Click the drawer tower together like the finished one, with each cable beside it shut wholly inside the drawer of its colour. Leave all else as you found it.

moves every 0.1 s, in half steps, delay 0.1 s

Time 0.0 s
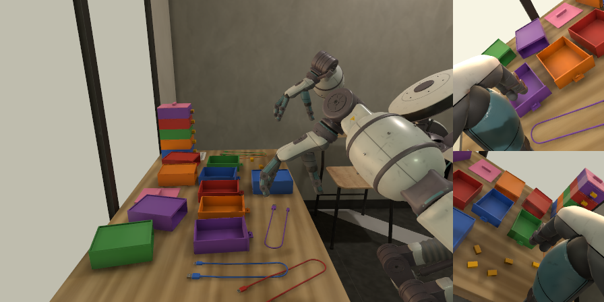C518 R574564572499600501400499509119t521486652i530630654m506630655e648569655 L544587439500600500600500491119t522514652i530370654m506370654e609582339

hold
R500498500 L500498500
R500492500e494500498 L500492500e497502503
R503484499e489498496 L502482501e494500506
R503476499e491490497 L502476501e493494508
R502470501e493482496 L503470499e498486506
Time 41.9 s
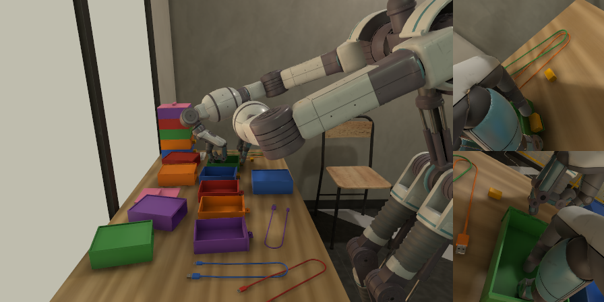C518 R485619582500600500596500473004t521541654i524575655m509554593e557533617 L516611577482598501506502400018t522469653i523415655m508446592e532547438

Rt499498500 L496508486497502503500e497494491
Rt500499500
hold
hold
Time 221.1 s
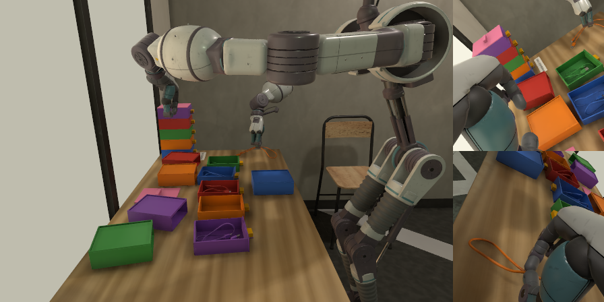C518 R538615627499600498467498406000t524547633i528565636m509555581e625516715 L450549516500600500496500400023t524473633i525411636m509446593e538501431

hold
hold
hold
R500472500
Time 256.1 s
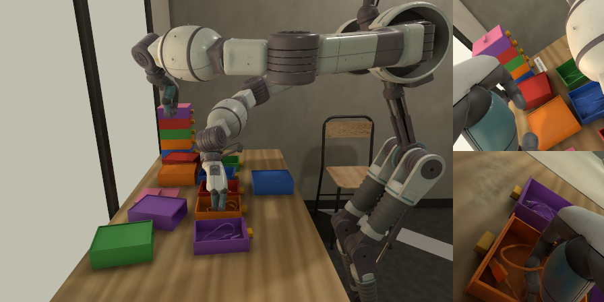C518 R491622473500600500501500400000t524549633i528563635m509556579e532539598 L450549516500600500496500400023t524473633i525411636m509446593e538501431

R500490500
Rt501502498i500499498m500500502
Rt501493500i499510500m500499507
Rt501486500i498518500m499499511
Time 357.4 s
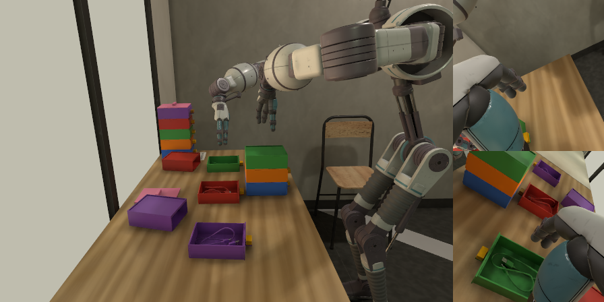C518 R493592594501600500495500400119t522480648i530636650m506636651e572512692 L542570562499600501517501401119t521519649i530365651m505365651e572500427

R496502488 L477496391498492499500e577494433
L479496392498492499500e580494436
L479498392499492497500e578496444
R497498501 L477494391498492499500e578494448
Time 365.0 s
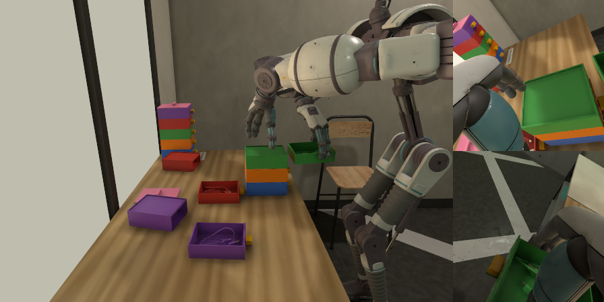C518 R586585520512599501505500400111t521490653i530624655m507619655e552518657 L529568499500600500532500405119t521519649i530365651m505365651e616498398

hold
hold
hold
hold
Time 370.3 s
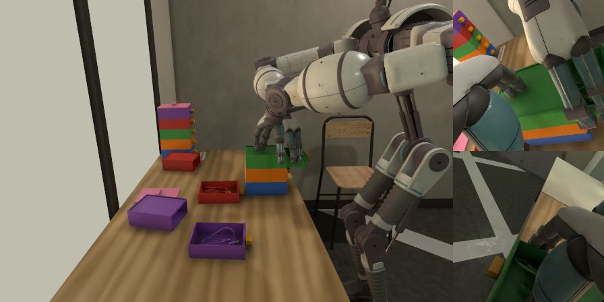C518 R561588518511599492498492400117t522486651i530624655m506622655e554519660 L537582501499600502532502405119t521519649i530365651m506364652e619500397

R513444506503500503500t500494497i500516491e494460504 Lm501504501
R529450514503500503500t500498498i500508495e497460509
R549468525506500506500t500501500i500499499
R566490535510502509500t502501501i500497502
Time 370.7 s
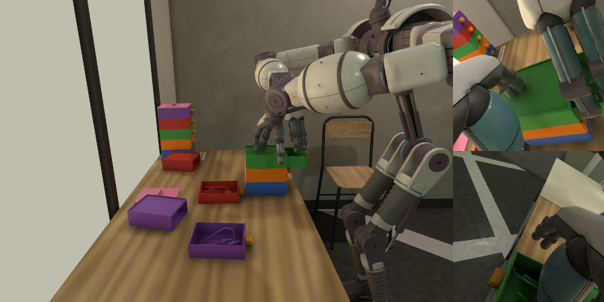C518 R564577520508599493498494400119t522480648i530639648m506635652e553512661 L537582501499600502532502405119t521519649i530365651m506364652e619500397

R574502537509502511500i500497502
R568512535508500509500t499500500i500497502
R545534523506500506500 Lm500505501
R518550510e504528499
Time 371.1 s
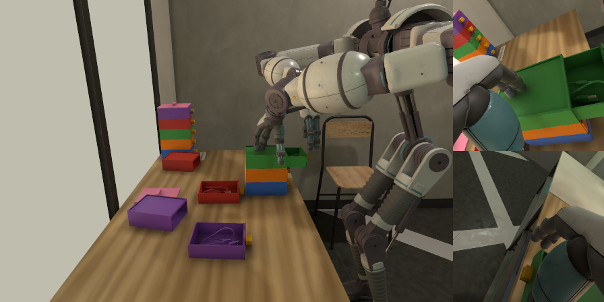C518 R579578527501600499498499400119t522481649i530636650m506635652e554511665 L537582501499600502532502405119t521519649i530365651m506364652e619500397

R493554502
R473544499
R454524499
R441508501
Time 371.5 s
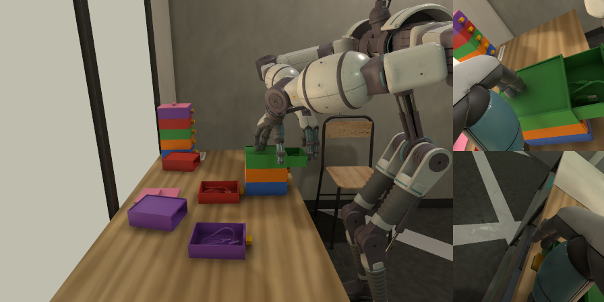C518 R576588528500600500497500400119t521481649i530635651m506635652e555517665 L537582501499600502532502405119t521519649i530365651m506364652e619500397

R436502502
R440502503e497476501
R451500501e496480501
R464500501
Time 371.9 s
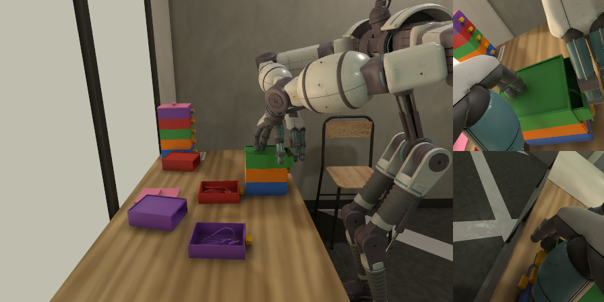C518 R564589529500600500498500400119t521481649i530635651m506635652e555513666 L537582501499600502532502405119t521519649i530365651m506364652e619500397

R475502500
R478498501500500500500
R485500499 Lm501505502
R492500499m498500500
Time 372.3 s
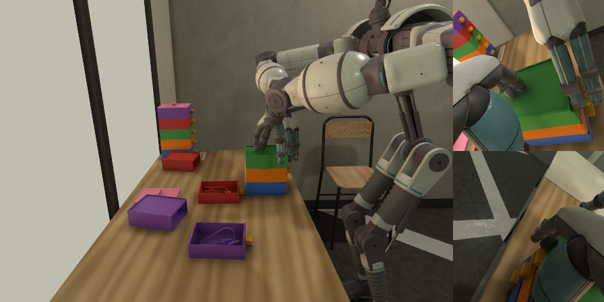C518 R559589529501600500498500400119t521481649i530635651m508636652e555512666 L537582501499600502532502405119t521519649i530365651m505364651e619500397

hold
Rm497500500
R500498500m497500500 L500504500
R515486501m496499500 L500488500
R530472499500500500500 L500472500
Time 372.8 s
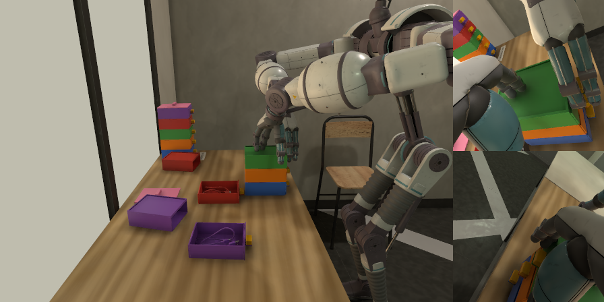C518 R559589528500600500499500400119t521481649i530635651m507636652e555511665 L537582501499600502532502405119t521519649i530365651m506365652e619500397

R538458500m499499500 L500460500m500500499
R536450499m501500500 L502462501m500496499
R522450499m502500500e496466499 L500478500m499496499
R509456499501500498500
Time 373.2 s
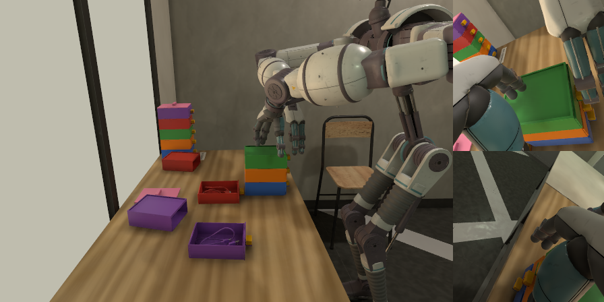C518 R565581528500600500499500400119t521481649i530635651m504635652e554508666 L537575501500600500532500405119t521519649i530365651m506367652e619499396

R501474498 L498500499
R498492499
hold
hold
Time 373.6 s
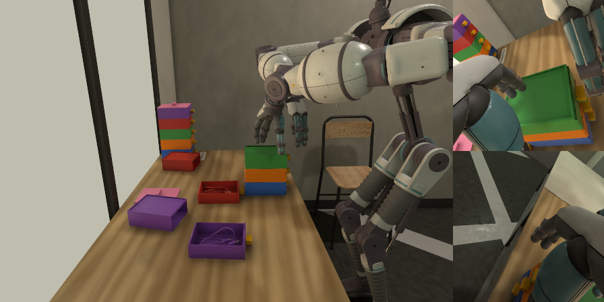C518 R566575528501600501499501400119t521481649i530635651m506635652e554504666 L537574501500600500532500405119t521519649i530365651m506365652e619499396

hold
hold
B503502500
B514507500
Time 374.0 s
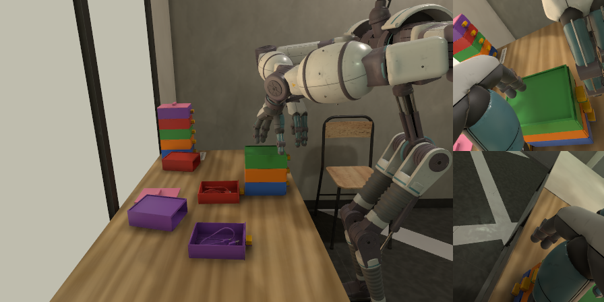C518 R566575528501600501499501400119t521481649i530635651m506635652e554504666 L537574501500600500532500405119t521519649i530365651m506365652e619499396

B528515499
B540523499
B547527499
B549528499
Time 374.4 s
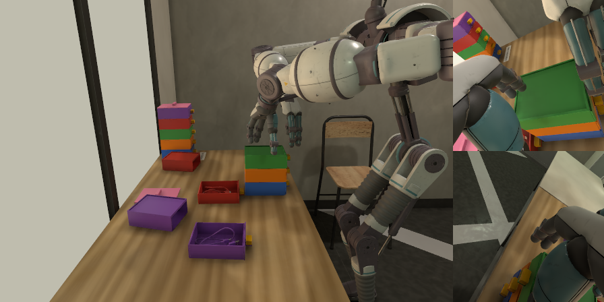C518 R557574524500600500498500400119t521481649i530635651m506635652e544504661 L528573497500600500532500405119t521519649i530365651m506365652e609499391

B544525499
B534519499
B519511499
hold
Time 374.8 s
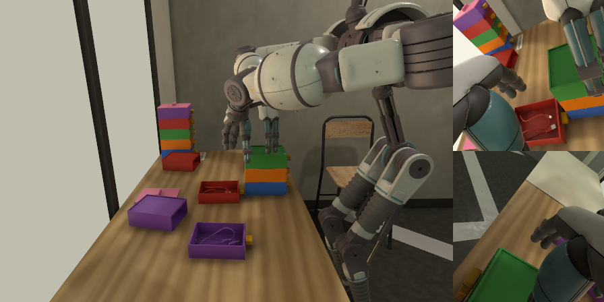C518 R536575513501600501498501400119t521481649i530635651m506635652e526504651 L507575486501600500532500405119t521519649i530365651m506365652e590499381

hold
hold
hold
hold
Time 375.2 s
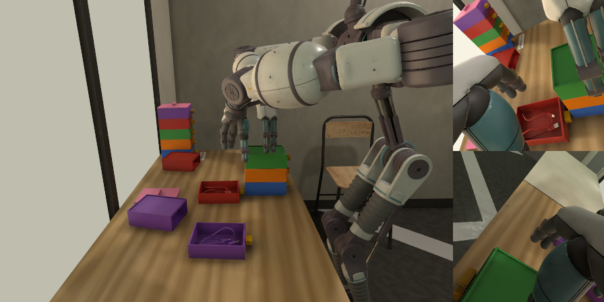C518 R537574513501600501498501400119t521481649i530635651m506635652e525504651 L507574486500600500531500405119t521519649i530365651m506365652e588499381

hold
hold
hold
hold
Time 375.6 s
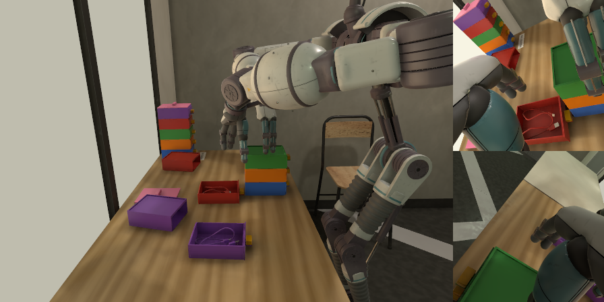C518 R536575513501600501498501400119t521481649i530635651m506635652e524504651 L506574486501600500531500405119t521519649i530365651m506365652e588499381

hold
R493486521 L479506527500504500500t500501500i500500499m500499499
R486468544 L456510555500510500500t500504497i500496497m500495497
R480452567 L443514578500512500500t500505497i500495496m500495496
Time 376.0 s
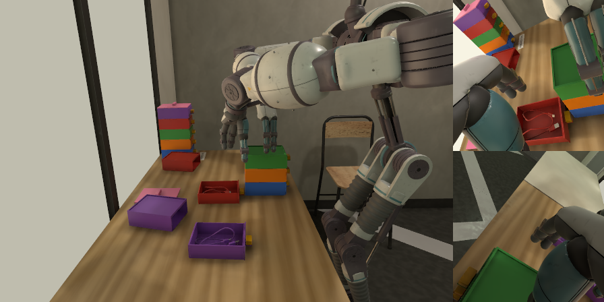C518 R536574514501600501498501400119t521481649i530635651m506635652e525503652 L505574487500600500531500405119t521519649i530365651m506365652e586499381

R477448581 L438516585500514500500
R478442585e551458580 L438516587500514500500i500498499m500498499e395510562
R477440583e556458578 L436514586499514502500e398506567
R477440581e558464574 L434512584499514502500e405510572
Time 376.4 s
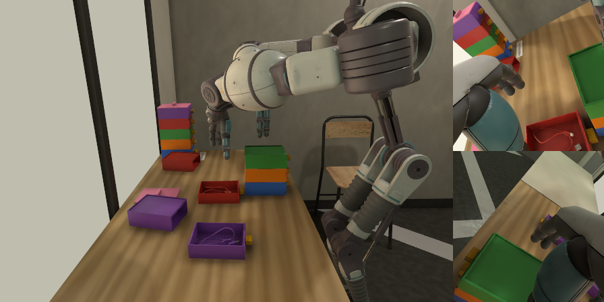C518 R531563530500600500498500400119t521481649i530635651m506635652e534496668 L492577504501600500521500402119t521524646i530360647m505360648e564502392

R479446577e558474566 L436516586500514500500e410516575
R482454568e549482554 L436518586500514500500e415518579
R485462552501500498500e538486538 L433514587501514503500e422518582
R492482529 L436516586501514503500e427520585
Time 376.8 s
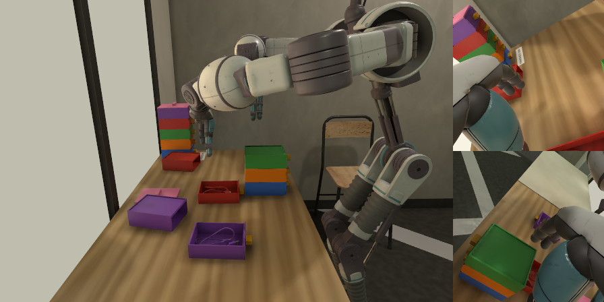C518 R527551545500600500498500400119t521481649i530635651m506635652e546490682 L479580522501600500511500401119t521524646i530360647m505359648e545505409

R495492509 L436514584501514503500e429520592
L436516584499514502500e435522594
L434516584499514502500e440522598
L434514585499512502500e444520604
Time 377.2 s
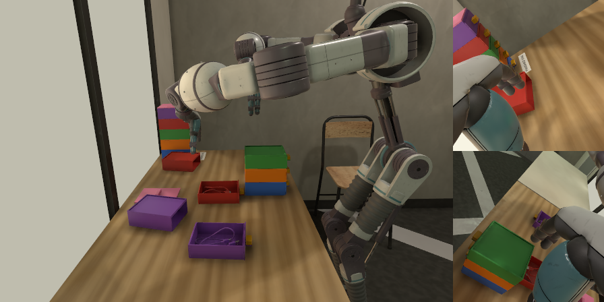C518 R526549549501600500498500400119t521481649i530635651m506635652e549489685 L465584540501600500500500400119t521524646i530360647m505359648e530509428

L436514586499512502500e449520609
L438516587501514503500e453522615
L436516586501514503500e460520621
L436516586499514502500e465518630
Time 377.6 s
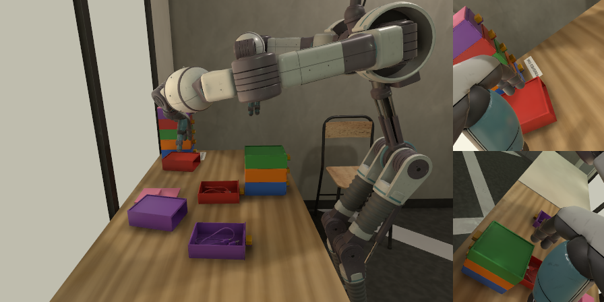C518 R526549549501600501498501400119t521481649i530635651m506635652e549489685 L451587558501600500490500401119t521524646i530360647m505359648e518514451

L439516583499514502500e472516636
L444516574499512502500
L452510562499510504500
L471508537
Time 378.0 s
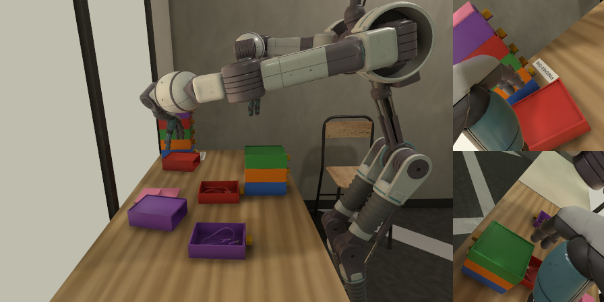C518 R526549549501600501498501400119t521481649i530635651m506635652e549489685 L438590575501600501480501402119t521524646i530360647m505359648e512518480

hold
hold
hold
hold
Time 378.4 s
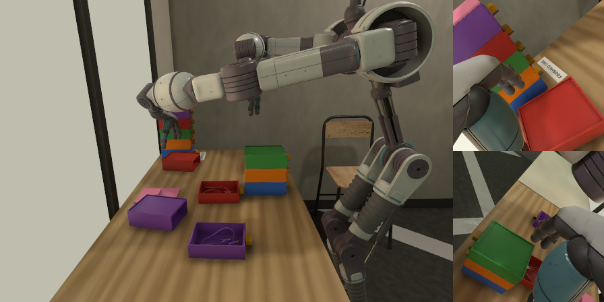C518 R526549549501600500498500400119t521481649i530635651m506635652e549489685 L435591580500600500477500403119t521524646i530360647m505359648e512518489

hold
L499500502
R501500503 L497500501
hold
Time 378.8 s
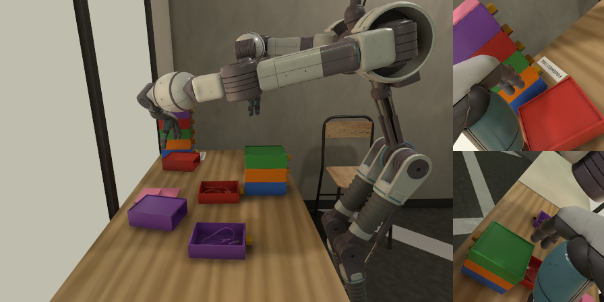C518 R526549549501600500498500400119t521481649i530635651m506635652e549489685 L435591580500600500478500403119t521524646i530360647m505359648e512518489

R500500500
hold
hold
L513516511
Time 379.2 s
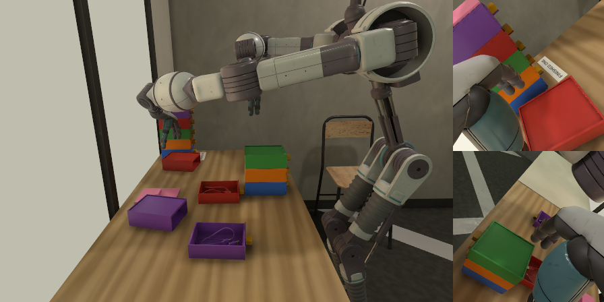C518 R526549550501600500498500400119t521481649i530635651m506635652e549489685 L434591580500600500478500403119t521524646i530360647m505359648e512518489

L528534522
L542550531501498498500
L544554532e505524491
L532558523e507524498
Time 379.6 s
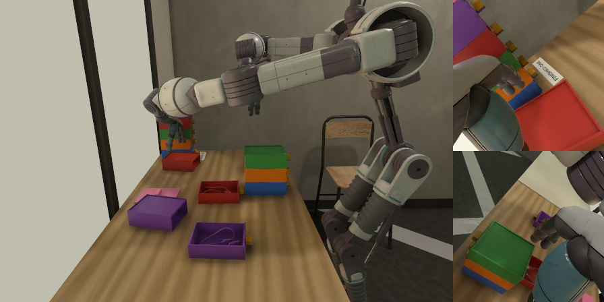C518 R526549550501600500498500400119t521481649i530635651m506635652e549489685 L441598585501600500478500402119t521524646i530360647m505359648e512522488

L519556513e506528506
L507554504e509530511
L504552501t500498501i500502501m500502501e508528515
L500542500t500495503i500505503m500505503e508522515
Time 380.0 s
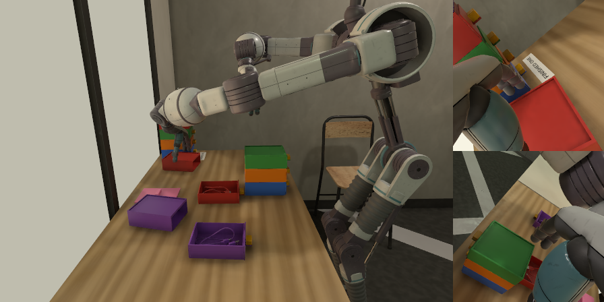C518 R526549550501600500498500400119t521481649i530635651m506635652e549489685 L444610587501600500478500402119t521524646i530360648m505359648e514528490

L502534501t500495503m500505503
L500518500i500505503m500505503
Lt500496502i500505503m500505503
Lt500496502i500505503m500505503
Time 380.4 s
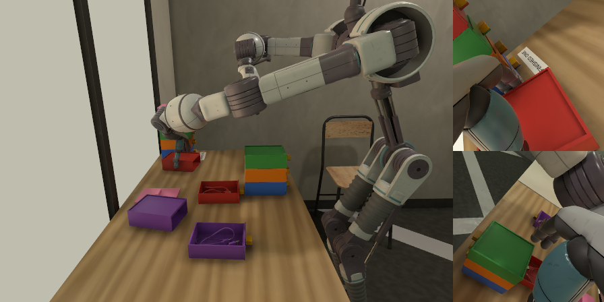C518 R526549550501600500498500400119t521481649i530635651m506635652e549489685 L444616588501600500478500402119t521519649i530365651m506365652e515532492

Li501500500m500505502
Lt500501499m500505501
Li500502500m500505500
Lm500505500
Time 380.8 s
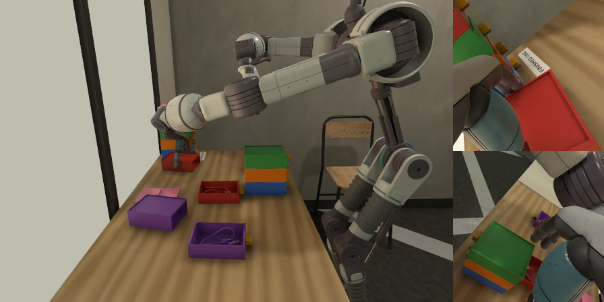C518 R526549550501600500498500400119t521481649i530635651m506635652e549489685 L444615588501600501478501402119t521520649i530366652m506372655e515531492

L498500499m500505500
Lm500505500
Lm500505500
Lm500505500
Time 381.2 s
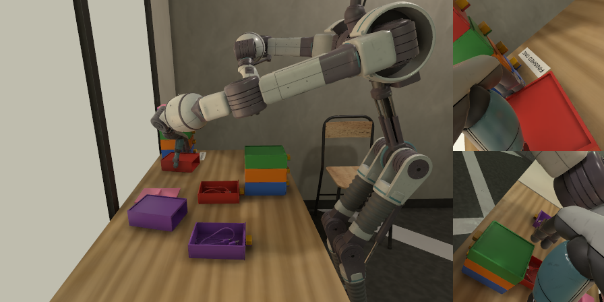C518 R526549550501600500498500400119t521481649i530635651m506635652e549489685 L444615588501600501478501402119t521520648i530369653m506378654e515531492

Lt501500500m500505500
Lt500498501i500504501m500501500
L500500500t500492502i500506502m500501500
L500498500t499487503i500508502m500502500
Lt499486503i500508502m500504500
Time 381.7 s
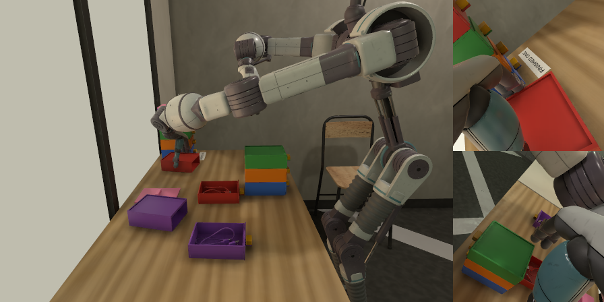C518 R526549550501600500498500400119t521481649i530635651m506635652e549489685 L444615588501600500478501402119t522519649i530372654m506381654e515531492

Lt499489503
Li500509503
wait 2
L500482500
L500464500
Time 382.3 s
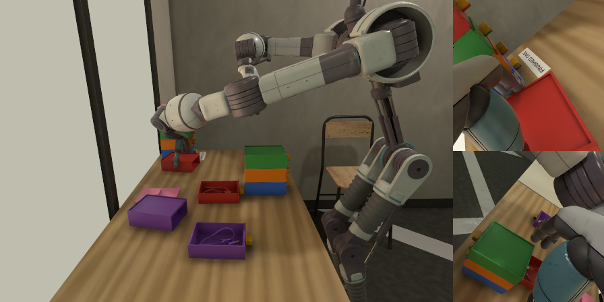C518 R526549550501600500498500400119t521481649i530635651m506635652e549489685 L444615588501600500478500402119t521517650i530371654m506380654e515531492

L498440499
L500428500e489458477
L500428500e490456480
L500442500
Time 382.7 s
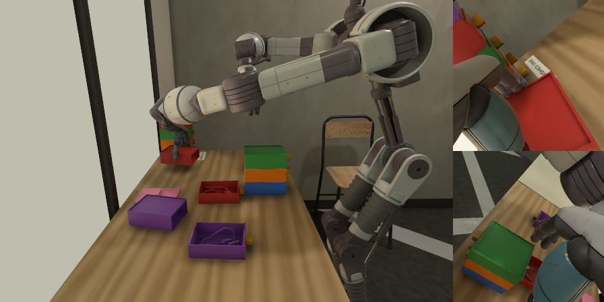C518 R526549550501600500498500400119t521481649i530635651m506635652e549489685 L444604588500600500478500402119t522516650i530371654m506379654e513525488

L502468501t499491502m500507501
L500488500
hold
hold
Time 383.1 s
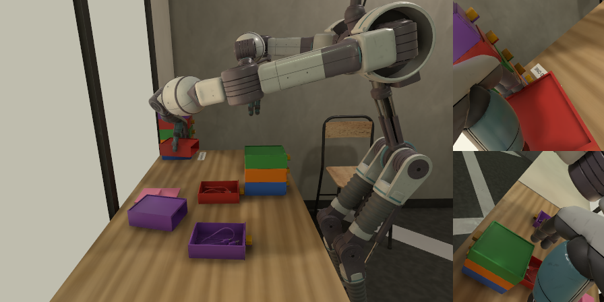C518 R526549550501600500498500400119t521481649i530635651m506635652e549489685 L444596587500600500478500402119t522516650i530371654m506379655e512521486

hold
B500502500
B500504500
B500507500
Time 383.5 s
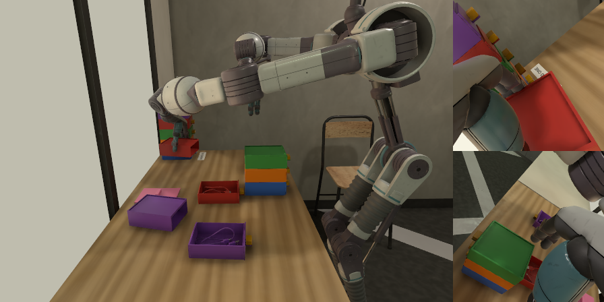C518 R526549549501600500498500400119t521481649i530635651m506635652e549489685 L444596587501600500478500402119t522516650i530371654m506379655e512521486

B500511500
B500514500
B500517500
B500520500
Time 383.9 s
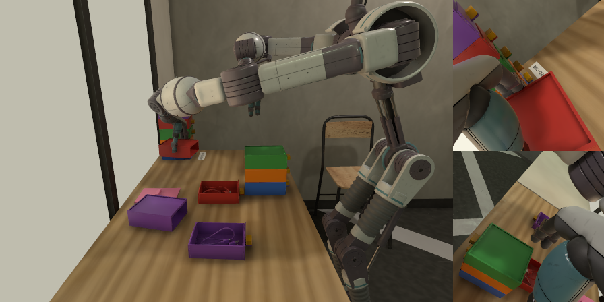C518 R526549545501600500498500400119t521481649i530635651m506635652e549489681 L444596583501600500478500402119t522516650i530371654m506379655e512521482

B500523500
B500525500
B500527500
B500530500
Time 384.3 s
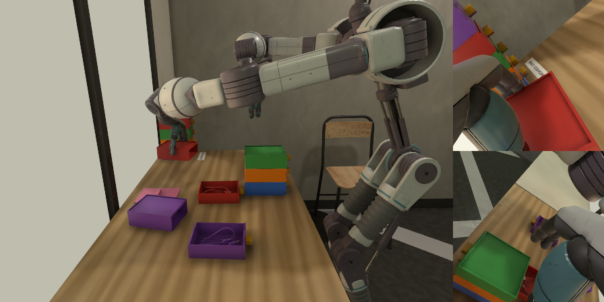C518 R525549536501600500498500400119t521481649i530635651m506635652e548489672 L444596574501600500478500402119t522516650i530371654m506379655e512521472

B500532500
B500534500
Lt498492502i499510503m501507500 B500535500
B500537500
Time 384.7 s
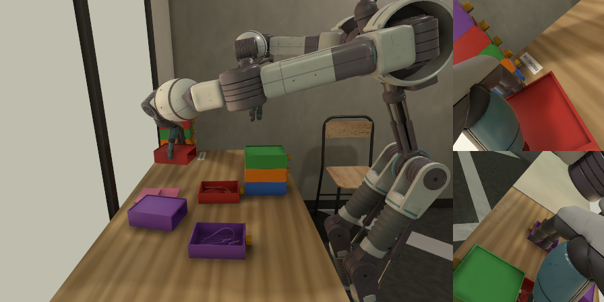C518 R525549523501600500498500400119t521481649i530635651m506635652e548489658 L443596561501600500478500402119t522516650i530371654m506379655e512521459

L500500500 B499539500
B499540500
B500540500
B500540500
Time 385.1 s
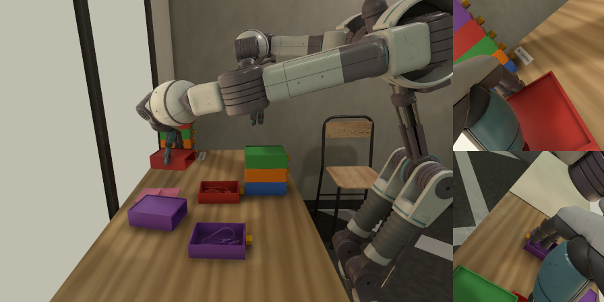C518 R525549507501600500498500400119t521481649i530635651m506635652e548489642 L443596545501600500478500402119t521517650i530371654m506379655e511521443

B500541500
B500541500
B500541501
B500541501
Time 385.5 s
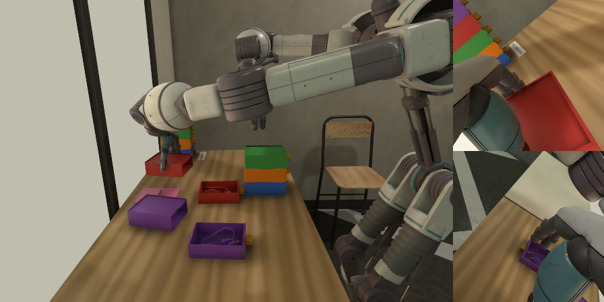C518 R524549490501600500498500400119t521481649i530635651m506635652e547489625 L443596528501600500478500402119t521517650i530371654m506379655e511521426

B500540500
B500539500
Lt500492502m500507500 B500537500
B500536500
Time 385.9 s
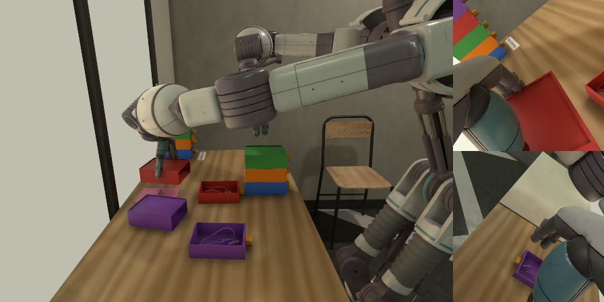C518 R524549472501600501498501400119t521481649i530635651m506635652e547489608 L442596510501600500479500402119t521517650i530371654m506379655e510521409

B500535500
B500533500
B500531500
B500528500
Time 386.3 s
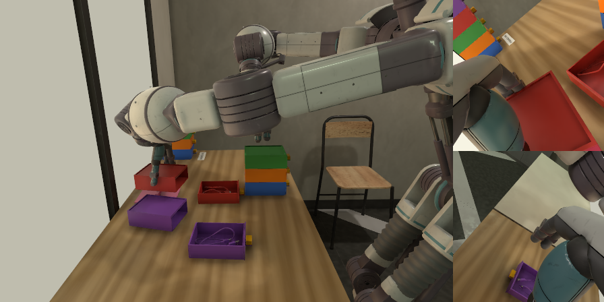C518 R523549458501600501498501400119t521481649i530635651m506635652e546489593 L442596496501600500479500402119t522518650i530371654m506379655e510521394

B500526500
B500523500
B500521500
B500518500
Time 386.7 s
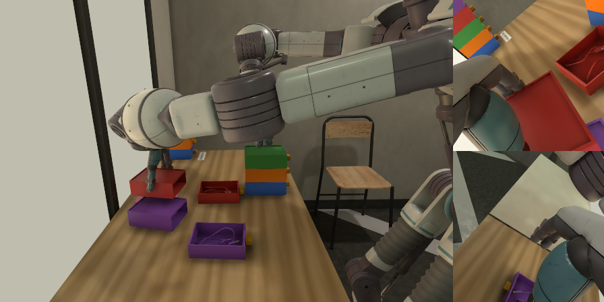C518 R523549447501600501498501400119t521481649i530635651m506635652e546489582 L441596485501600500479500402119t522518650i530370654m506379655e510521383

B500515500
B500512500
B500509500
Lt498492501 B500505500
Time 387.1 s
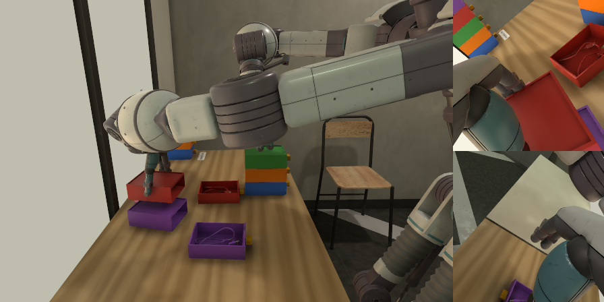C518 R523549440501600501498501400119t521481649i530635651m506635652e546489576 L441596478501600500479500402119t522517650i530370653m506378655e509521377

hold
hold
hold
hold
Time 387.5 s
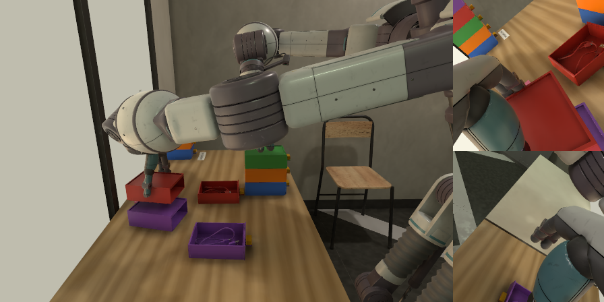C518 R523549439501600501498501400119t521481649i530635651m506635652e545489574 L441596477501600500479500402119t521516650i530370654m506379655e509521375

hold
hold
R495500534
R489500570
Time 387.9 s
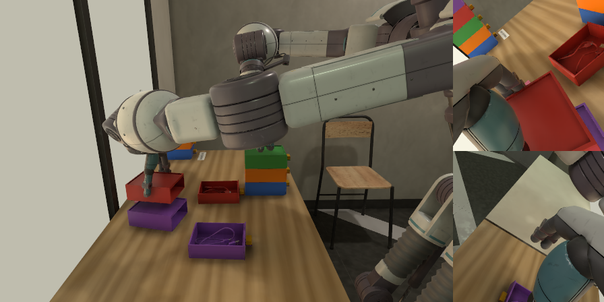C518 R523549439501600500498500400119t521481649i530635651m506635652e546489575 L441596477501600500479500402119t521516650i530370654m506379655e509521375

R484500598e576510563
R483500608e582506563 L507496504
R481498614e587506561 L530486504500498500500
R482500612e585510554 L563478502500496500500
